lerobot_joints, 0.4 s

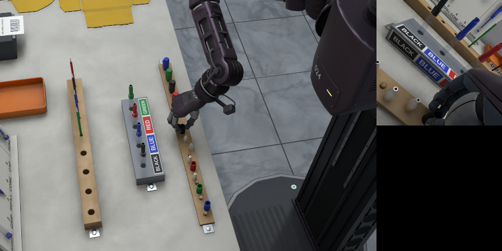R joints 77 48 -120 133 17 -78 108, 392 -130 32, 0 0 -100, 100 -6 0, 8, tips 13 31 104, 20 52 105, 5 51 105, -8 34 54, -17 33 49. Torso joints 673. Base. Camera 670 664 1146, -21 -57 -80, -96 27 6
{"j1.pos": 76.9, "j2.pos": 48.0, "j3.pos": -119.5, "j4.pos": 132.7, "j5.pos": 16.9, "j6.pos": -77.6, "j7.pos": 108.3, "grip.pos": 10, "thumb_x.pos": 12.7, "thumb_y.pos": 30.5, "thumb_z.pos": 104.5, "index_x.pos": 19.7, "index_y.pos": 51.7, "index_z.pos": 105.1, "middle_x.pos": 4.9, "middle_y.pos": 50.6, "middle_z.pos": 105.3, "ring_x.pos": -7.9, "ring_y.pos": 33.9, "ring_z.pos": 53.8, "little_x.pos": -17.5, "little_y.pos": 32.7, "little_z.pos": 48.6, "t1.pos": 672.8, "forward.pos": 0.0, "left.pos": 0.0, "turn_left.pos": 0.0}

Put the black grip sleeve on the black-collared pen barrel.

{"j1.pos": 79.4, "j2.pos": 48.1, "j3.pos": -119.7, "j4.pos": 134.3, "j5.pos": 19.1, "j6.pos": -78.3, "j7.pos": 108.2, "grip.pos": 0, "thumb_x.pos": 12.6, "thumb_y.pos": 35.4, "thumb_z.pos": 103.5, "index_x.pos": 19.5, "index_y.pos": 49.1, "index_z.pos": 104.3, "middle_x.pos": 4.9, "middle_y.pos": 47.0, "middle_z.pos": 104.1, "ring_x.pos": -8.4, "ring_y.pos": 34.4, "ring_z.pos": 51.6, "little_x.pos": -17.4, "little_y.pos": 32.7, "little_z.pos": 47.5, "t1.pos": 673.2, "forward.pos": -0.1, "left.pos": 0.0, "turn_left.pos": 0.0}
